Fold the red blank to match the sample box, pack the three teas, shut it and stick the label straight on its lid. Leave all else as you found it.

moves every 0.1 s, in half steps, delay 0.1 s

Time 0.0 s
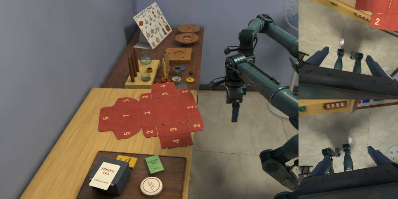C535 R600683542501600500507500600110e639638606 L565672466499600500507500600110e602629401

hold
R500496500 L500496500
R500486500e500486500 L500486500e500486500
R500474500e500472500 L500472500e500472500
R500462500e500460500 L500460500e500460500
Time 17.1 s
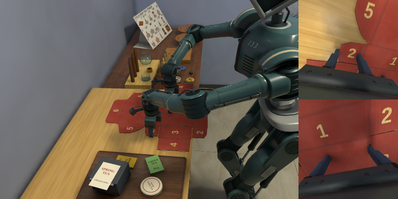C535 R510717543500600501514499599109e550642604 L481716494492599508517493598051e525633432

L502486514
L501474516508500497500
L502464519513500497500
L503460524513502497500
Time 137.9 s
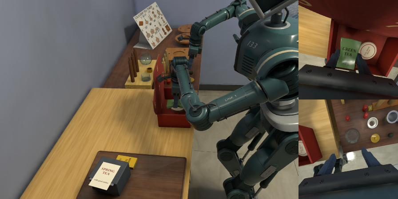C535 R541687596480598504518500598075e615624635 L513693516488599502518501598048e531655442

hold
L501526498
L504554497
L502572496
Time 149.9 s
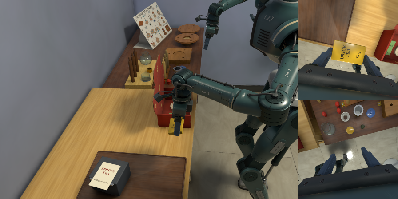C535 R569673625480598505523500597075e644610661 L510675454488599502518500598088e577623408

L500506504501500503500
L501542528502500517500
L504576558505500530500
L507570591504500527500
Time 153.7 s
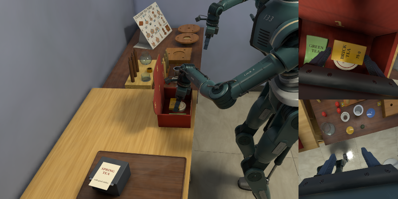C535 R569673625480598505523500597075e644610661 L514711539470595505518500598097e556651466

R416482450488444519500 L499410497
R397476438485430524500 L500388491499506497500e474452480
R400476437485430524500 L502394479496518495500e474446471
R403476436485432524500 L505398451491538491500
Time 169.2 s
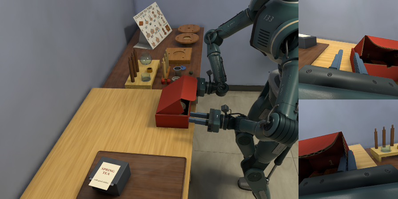C535 R523691554402487517517498599002e575653606 L523686485405498531531513594032e590643408

L462414508457526478522
L471428517457526478500
L482444527461526480500e495432484
L489458530463524481500
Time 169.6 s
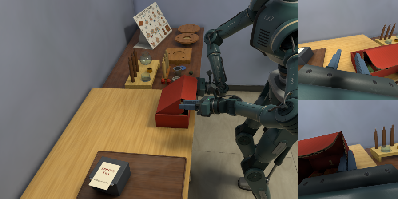C535 R523691554402487517517498599002e575653606 L517670488414524545551533580050e591625400

L495470540461524480500
L505486555458526476500
L514496564457528475500
L518502570451530472500
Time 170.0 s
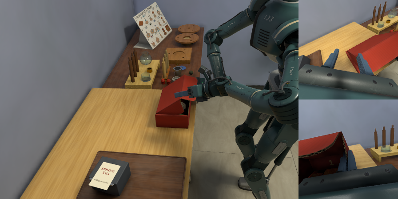C535 R523691554402487517517498599002e575653606 L517666499428550548569544557054e581616404

Re500500500 L521504576445532471500e395430576
L523504582441536470500
L525502583439538466500
L525498583437538465500
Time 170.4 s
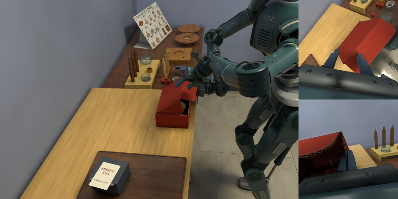C535 R523691554402487517517498599002e575653606 L521666515453581535588543518054e559600424

L527496582437538465500
L528514571445534463500
L530546551459526458500
L526560529475516467500
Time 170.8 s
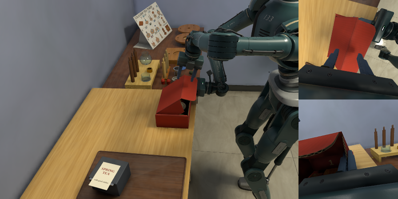C535 R523691554402487516517498599002e575653606 L527669530483598506597518483054e547593455

L514550512490508481500
L504532502
L501514498
hold
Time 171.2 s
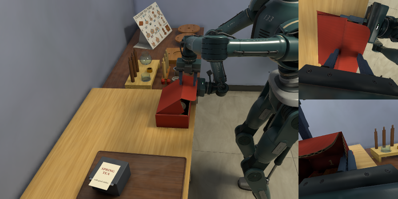C535 R523691554402487516517498599002e575653606 L529676531492600502597509479055e545598460

hold
R500502500501500498516
R507500499500500500530e512512506
R545504492e534536513
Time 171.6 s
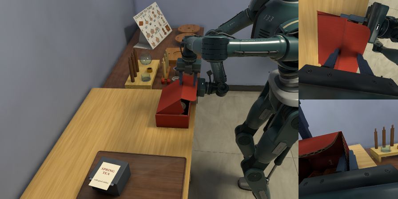C535 R523691554402487516517498599016e576654606 L529676531491600502597509479054e545597460

R585514488501500498500e557556516
R598516497e573560524
R587512516501500498468e579550539
R553506554497498494500e577522574
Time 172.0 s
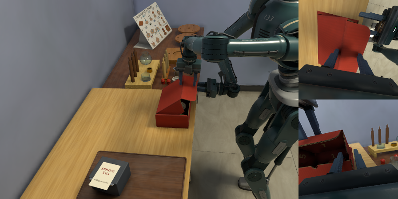C535 R540693553402488516517497599032e586663610 L529676531491600502597509479054e545597459

R510498584492494485500e568486603
R461486584482488466500e539442615
R429480562469480446500e511406609
R415480533464476439500e493394591
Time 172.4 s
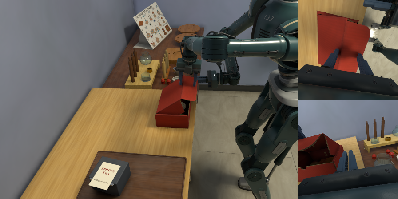C535 R539692568401508511511504599001e599661629 L529676531491600502597509479054e545598459

R417486516463476436500e487396568
R426494495466478440500e477412540
R430498482467478442500e466422518
R437502474471480447500
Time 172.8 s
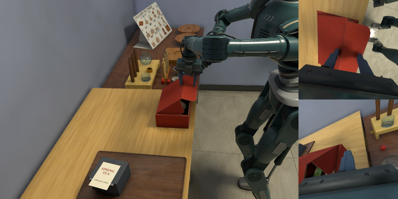C535 R520691570417554484501529596000e594636644 L529677531491600502597509479054e545598459

R448500475476484456500
R460502477478486464500
R464502482481488468500
R464500482481488468500
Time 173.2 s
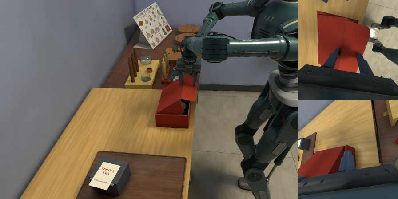C535 R510691566438571466501544590000e585625641 L529677531491600502597509479054e545598459

R465500484483490468500 L500502500
R466498487485492472500e460460468
R467498490487492473500e472490472
R470500489486490475500e482522475
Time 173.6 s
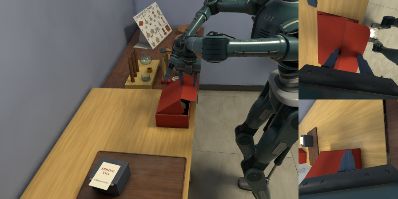C535 R502690563456578455506553585000e577617635 L529677531491600502597509479054e545598459

R472500485484490474500e483538471
R473502482484490474500
R471514474485490472500
R467524465485488472500
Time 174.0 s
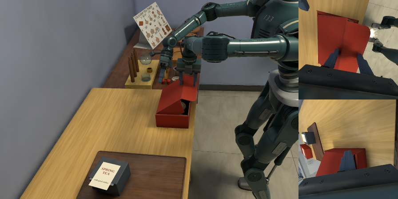C535 R496691559475579443511560579000e572625626 L529677531491600502597509479054e545598459

R467536456486490475500
R477556445492496485500
R489570443
R496548464
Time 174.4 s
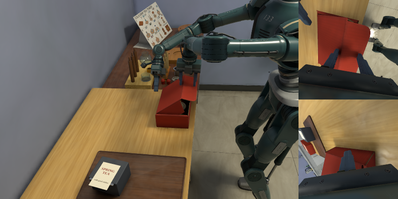C535 R491702547488577437515564575000e565635606 L529677531491600502597509479054e545598459

R497518489
hold
hold
R509508491500498500500
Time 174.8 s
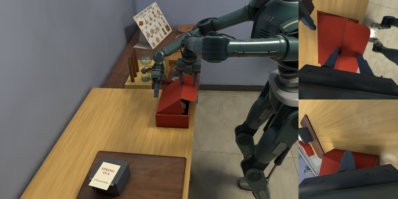C535 R491704546488577437515564575000e565636604 L529677531491600502597509479054e545598459

R521514482
R524512483500498500500
R520504492
R513500497
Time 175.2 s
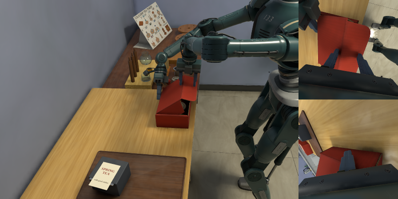C535 R495706543488577437514564575000e566637607 L529677531491600502597509479054e545598459

hold
hold
hold
L488510501502498505511
L478520502503498513500
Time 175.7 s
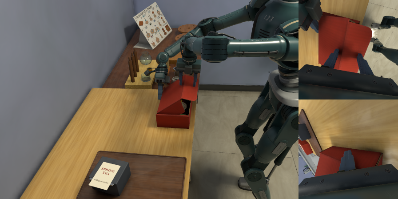C535 R496706543488577437514564575000e566637607 L528677531491600502597509479054e545598459

L476524503504498518500
L480520503505498521507
L483518502504500522500
L483516502504500522500e500496504
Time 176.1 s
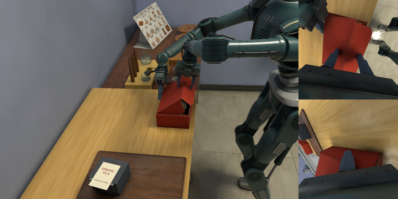C535 R496706543488577437514564575000e566637607 L524681532478597505596522481054e545599460

L483514502504500522500e500494509
L480512503503500520491
L480512503503500513500
L480510503
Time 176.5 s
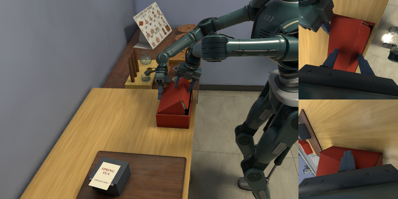C535 R496706543488577437514564575000e566637607 L521683532465593508591536481053e545599461

L487508503
hold
hold
L500510500499500506497
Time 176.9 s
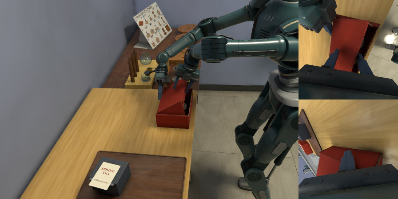C535 R496706543488577437514564575000e566637607 L519684533464593508591537481053e545599461

L505518498500500509496
L508524497503498508500
L508522497502498505500
L508524497
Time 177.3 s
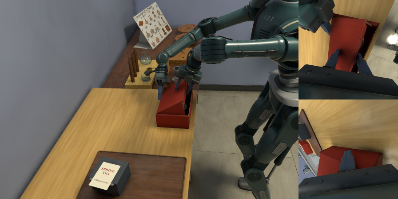C535 R496706543488577437514564575000e566637607 L521687533459591509589542482050e545601462

L508524497498500495530
L513520497498500486500
L518514496496500478500
L520508497494500477500
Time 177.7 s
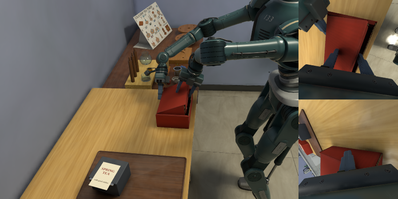C535 R496706543488577437514564575000e566637607 L523691532464593508591537481064e544603462

L520510497496500478500
L517520498497500485500
L515530497
L513536497500500496500e498518508
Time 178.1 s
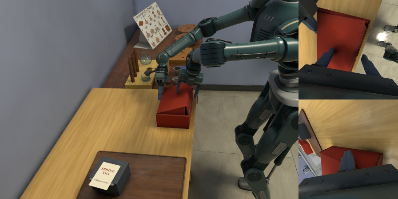C535 R496706542488577437514564575000e566637607 L526693531475597505595525480080e544605462

L508536497e499516506
L505532498
L505526498
L503518499
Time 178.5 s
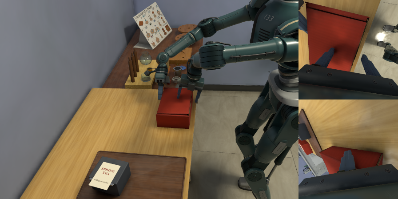C535 R496706543488577437514564575000e567637607 L527700531476597505595525480080e544608463

L503514499
L503514499
hold
hold
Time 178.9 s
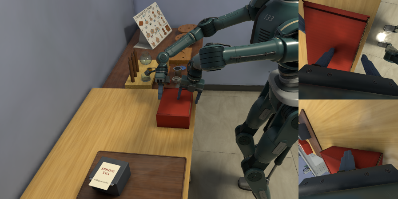C535 R496706543488577437514564575000e567637607 L527700531474597506595526481080e544609464

R484488514 L503488499
R471472530 L503464499
R481448546e498468526 L500444500
R502434553e508456558 L503444499
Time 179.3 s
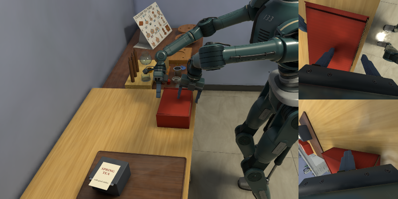C535 R492702547488577437514564575000e566634609 L528696531476597505595525481080e544605462

R522432554509500500500 L502464501
R535442541519502498500
R543460522528502499500
R547478509532502499500 L500500500
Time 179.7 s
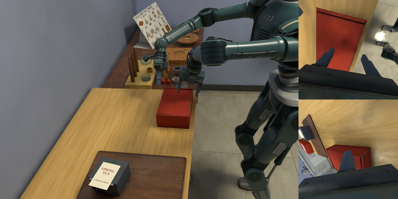C535 R497689557488582445515557581000e569622622 L528690531477597505595524481080e545602461

R547488500532502499500
R546490499532504499500
R547490497532504499500
R544492498530502498500e489448486 Le500502500
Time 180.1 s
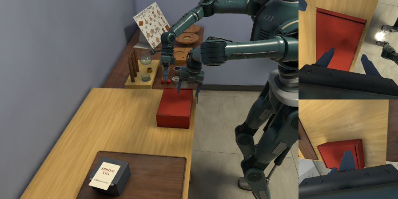C535 R507686558487593466517536592000e568611624 L528690531477597505595524481080e545602461

R528496499521500499500
hold
L500500500
hold
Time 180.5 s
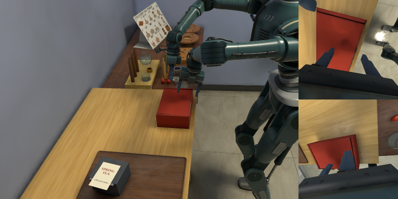C535 R512685558487597478517524596000e567606622 L528690531477597505595524481080e545602461

L499494497500500500460
L497464492502496496460e505474487
L494436481506488492460
L489442456515470483464
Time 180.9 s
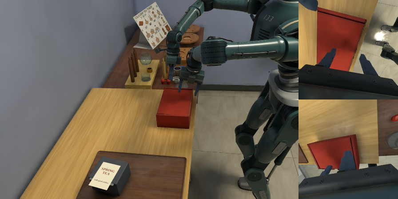C535 R512685557487597478517524595000e567606622 L527685530478597506596523483061e546598457

R500498500 L482468430524456472500
L479486419528448467500
L476490420531446466500
L478490421529448466500e546524407
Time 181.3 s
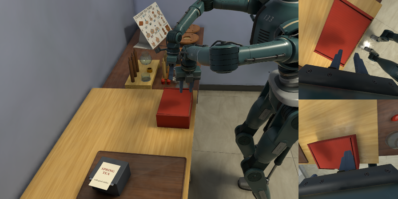C535 R512685557487597478517524595000e567606622 L524678516494598519598503517030e553601435

L476490420528448467500e549520418
L475490422528448467500e548522428
L475488422529448466500
L475486422528448467500
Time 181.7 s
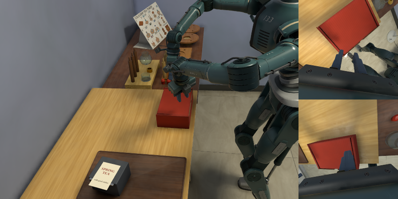C535 R512685558487597478517524595000e567606622 L519675499506591540582473550030e563606419

L473488421528448467500
L471486422529448466500
L469488421529448466500
L469486421528448467500
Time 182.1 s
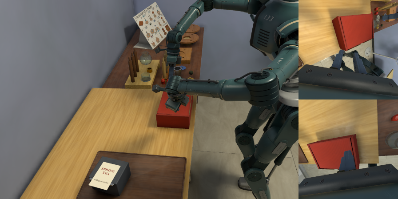C535 R512685558487597478517524595000e567606622 L513673482508578562548443567030e573611410

L469486421528448467500
L467486420528448467500e525508482
L470488424527452469500e521510486
L480490451517470480500
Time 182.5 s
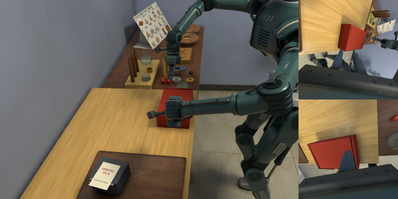C535 R512685557487597478517524595000e567606622 L507670467500565576511424564030e578613406

L493496483
L497500501500498500500
hold
hold
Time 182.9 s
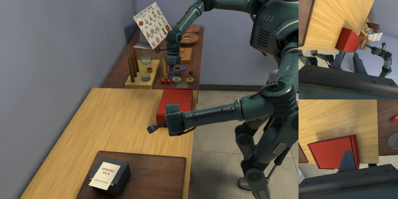C535 R512685558487597478517524595000e567606622 L504669461494559581495419559030e579614405

hold
B500502499
B501504498
B501506497
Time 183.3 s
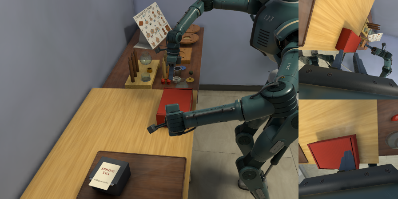C535 R512685557487597478517524595000e567606622 L504669460494559581496419559030e579614404

L500500500 B501508496
B501511495
B502514494
B502517493
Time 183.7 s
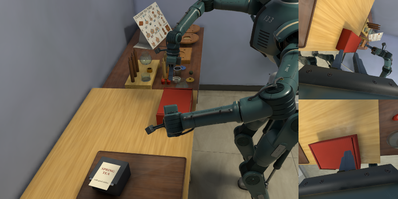C535 R512685555486597478519524595000e568606618 L503669458495559581497419559030e576614401

B502519491
B502521490
B503523489
B503525489
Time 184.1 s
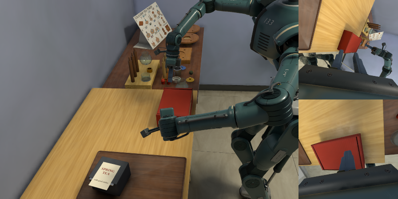C535 R510685550486597478521524595000e568606612 L499669454497559581498419559030e571614394

B503527488
B504529487
B504531485
B504532485
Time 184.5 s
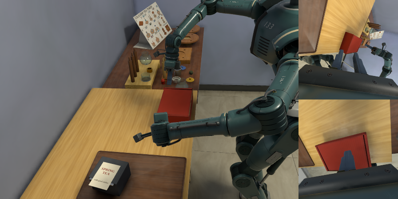C535 R509685544485597479525524594000e569606603 L493669448500559581500419559030e562614385

B504534484
B505535484
B505537483
B505538483
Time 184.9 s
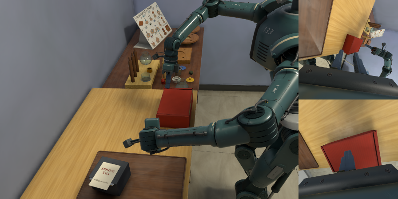C535 R506685536484597480529524593000e569606592 L486669441504559581503419559030e552614375

B505539482
B505539482
B505540481
B505540481
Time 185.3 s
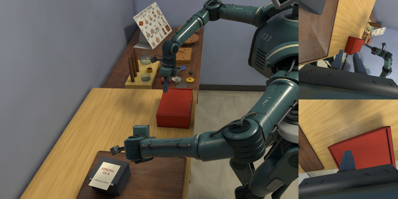C535 R502685527483597480534524591000e568606579 L478669433509559580506419559030e540614363

B505541481
B505541481
B505541481
B506541481
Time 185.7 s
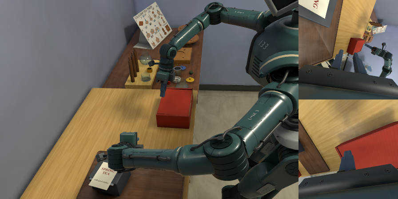C535 R498685518482597481539524589000e567606566 L469669425513559580510419558030e526614352

B506541481
B505540481
B505539482
B505538482
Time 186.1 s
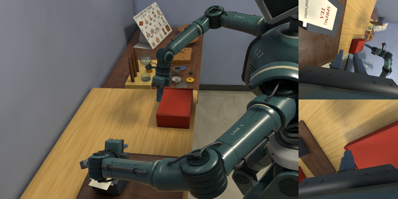C535 R494685509481597483544524586000e565606553 L459669418518559579513419557030e512614342

B505537483
B504537483
B504535484
B504534484
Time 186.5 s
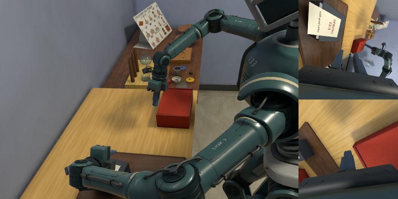C535 R489685501480597484548524584000e563606542 L449669412522559578516419557030e500614333

L500500500 B504532485
B504531486
B504529487
B504527487
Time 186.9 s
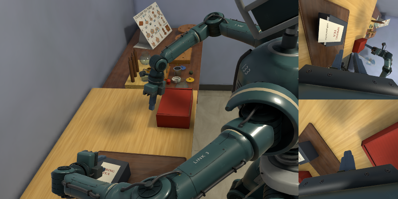C535 R485685494479597484552524582000e560606532 L441669407525559577518419556030e488614327

B503525488
B502523490
B502520491
B502518491
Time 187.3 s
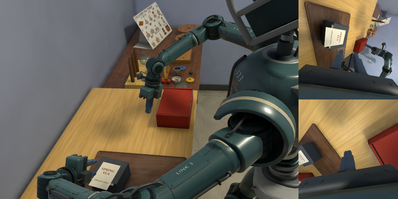C535 R481685489479597485555524580000e558606525 L435669403527559576520419555030e480614322

B502516492
B502514494
B502511495
B501508496
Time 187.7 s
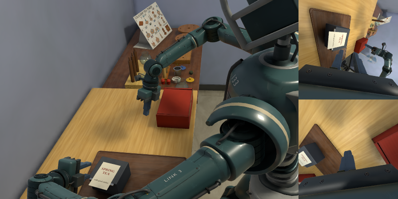C535 R479685486479597486556524579000e557606521 L431669402529559575521419555030e474614319

B500506497
hold
hold
hold
